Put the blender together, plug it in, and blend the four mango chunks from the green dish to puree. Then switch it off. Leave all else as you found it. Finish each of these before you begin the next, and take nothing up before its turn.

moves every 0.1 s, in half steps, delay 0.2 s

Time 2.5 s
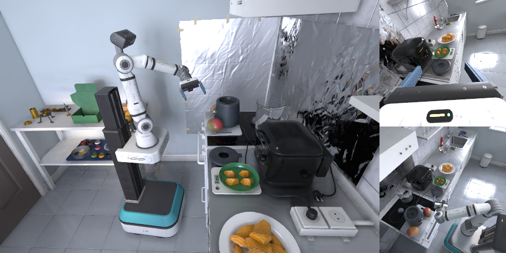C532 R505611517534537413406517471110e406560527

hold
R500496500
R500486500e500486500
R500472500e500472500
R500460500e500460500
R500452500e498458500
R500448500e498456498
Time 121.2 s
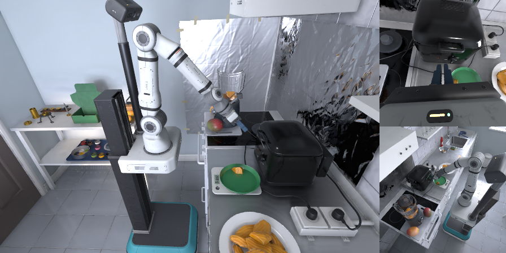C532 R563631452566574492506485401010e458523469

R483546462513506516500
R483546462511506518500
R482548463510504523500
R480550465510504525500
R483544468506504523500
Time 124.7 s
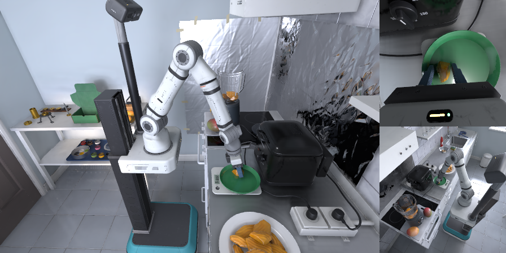C532 R555677428527596498491500400045e498538447

R502504500500500500497
hold
R500502500498500500497
hold
R500504500500500500497
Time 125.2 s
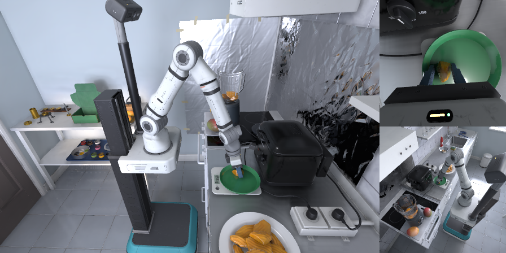C532 R555677428528596498490501400042e498538447

R500504500500500500500
R500504500500500500497
hold
hold
hold
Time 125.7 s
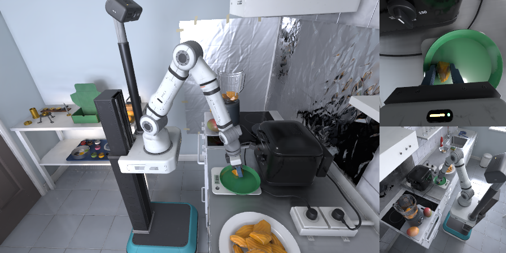C532 R555677428528596498490500400036e498538447

R500502498
R500500498
hold
hold
hold
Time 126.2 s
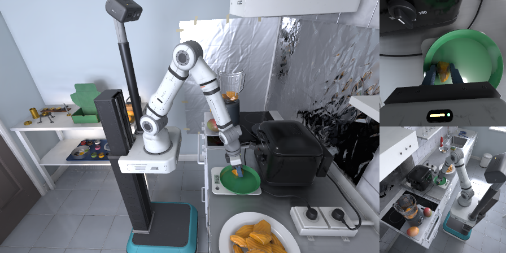C532 R555677428528596498490501400035e498538447

R500494500498498500497
R502486500500498498496
R502474500499498496509
R500466500499498494497
R500458502499496492500
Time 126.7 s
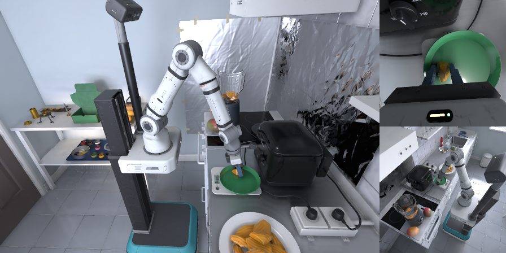C532 R555676428528596498491500400033e497538448

R502456502499496492500
R502472502499496494497
hold
R500500500500500500497
hold
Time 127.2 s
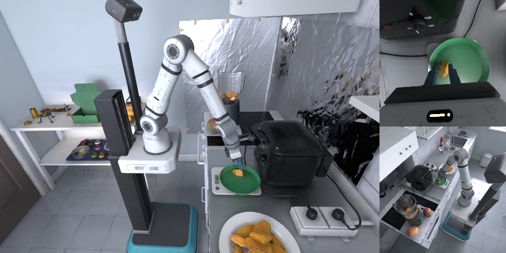C532 R555667428534594498494500400027e489533451

R500498500500500500497
hold
R500500500500500500497
hold
R500500500500500500497
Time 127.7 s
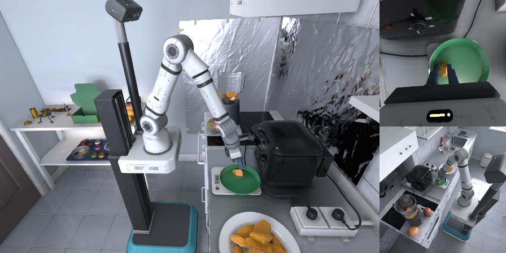C532 R556667428534594498494500400021e489533451

hold
R500500500500500500497
hold
R500500500500500500497
hold
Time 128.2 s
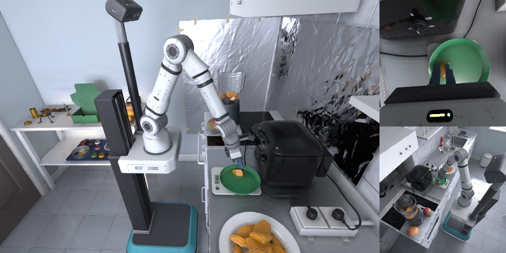C532 R556667428534594498494500400012e489533451

R500500500500500500497
hold
hold
R500498500500500500540
R500498500500500500540
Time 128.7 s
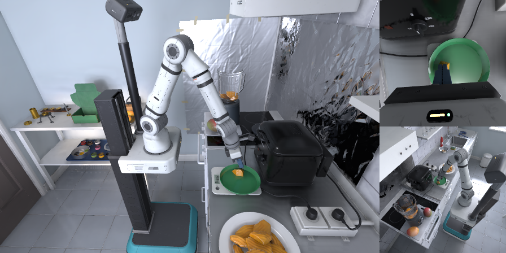C532 R556667428534594498494500400000e489533451

R500500500500500500540
R500500500500500500537
hold
hold
R498500500
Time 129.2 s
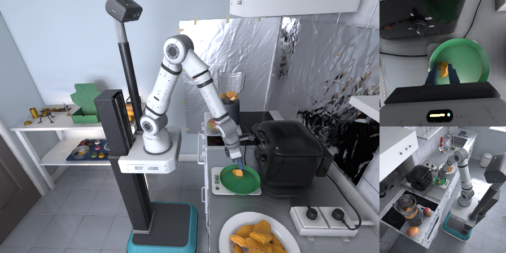C532 R556667428534594498494500400029e489533451

hold
R502506498500502500500
R505520495500508502500
R507532495501514504500
R506536497501514504500
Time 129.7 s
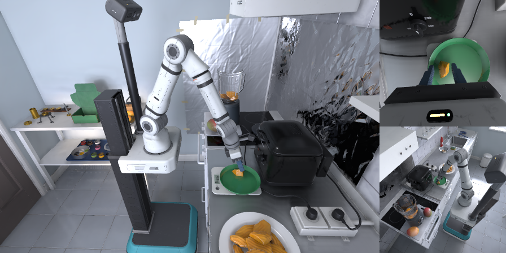C532 R556668428534594497493500400044e490533451

R502532500501512504500
R498524500
R498514498
hold
hold
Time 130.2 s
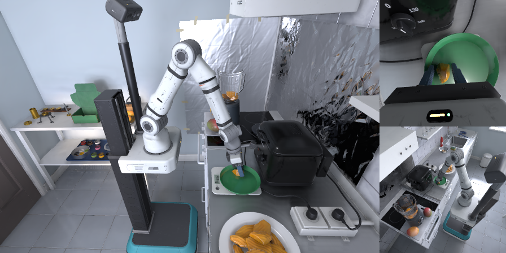C532 R556675427530595495484500401044e497537449

hold
R502504500
R502510500
R502510500
hold
R500502500
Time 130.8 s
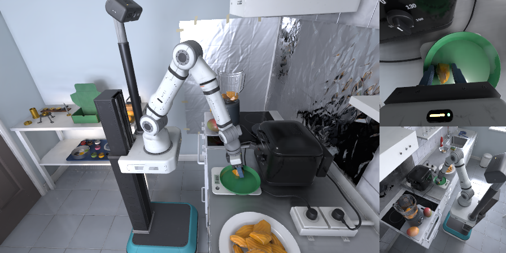C532 R556677427530595495484500401044e498538448

hold
hold
R500502500500500500497
hold
hold
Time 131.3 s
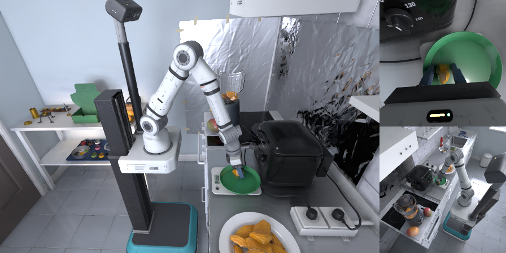C532 R557677427531595495484500401044e499539448

R500502500500500500497
hold
R500502498500500500497
hold
hold
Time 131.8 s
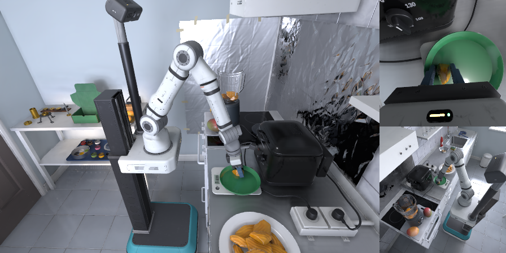C532 R557677427531595495484501401038e499539448

hold
R500502500
R500502500498500500497
R500502500498500500496
R500502500500500500508
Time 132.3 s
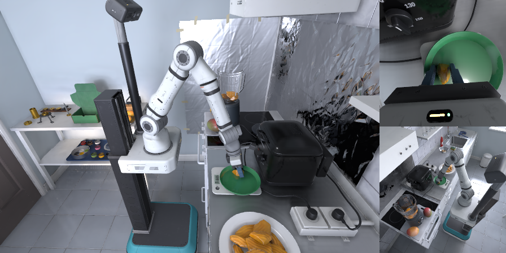C532 R557677427531595496484501401036e499539448

hold
hold
R500500500
R500496500
R500490500
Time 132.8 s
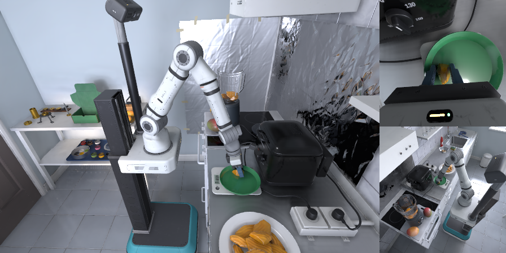C532 R557677427531595496484501401035e499539448

R500482500
R502476500500500500508
R500476500
R500484500
hold
